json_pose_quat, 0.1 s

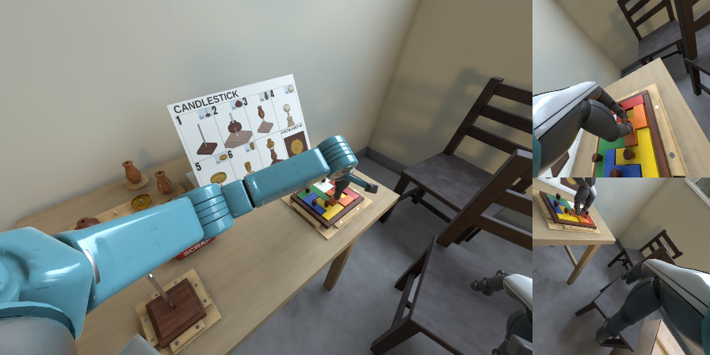R 440 -201 121, 0 0 -100, 100 5 0, 96, tips 15 -12 123, 21 106 124, 4 106 125. L 674 83 46, 2 -3 -100, -100 -2 -2, 2, tips 15 -33 124, 16 -57 125, 7 -45 63. Base. Head 30 42. Camera 180 41 515, 64 37 -67, 50 -87 0
{"right": {"position": [0.440, -0.201, 0.121], "rotation": [0.001, 0.688, 0.726, -0.001], "gripper": 0.096, "thumb": [0.015, -0.012, 0.123], "index": [0.021, 0.106, 0.124], "middle": [0.004, 0.106, 0.125]}, "left": {"position": [0.674, 0.083, 0.046], "rotation": [0.004, 0.715, -0.699, 0.016], "gripper": 0.002, "thumb": [0.015, -0.033, 0.124], "index": [0.016, -0.057, 0.125], "middle": [0.007, -0.045, 0.063]}, "base": [0.000, 0.000, 0.000], "head": [0.520, 0.739]}

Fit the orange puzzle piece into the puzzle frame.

{"right": {"position": [0.439, -0.201, 0.121]}, "left": {"position": [0.673, 0.084, 0.042], "rotation": [0.004, 0.712, -0.702, 0.015], "gripper": 0.000, "thumb": [0.017, -0.042, 0.121], "index": [0.017, -0.048, 0.123]}}
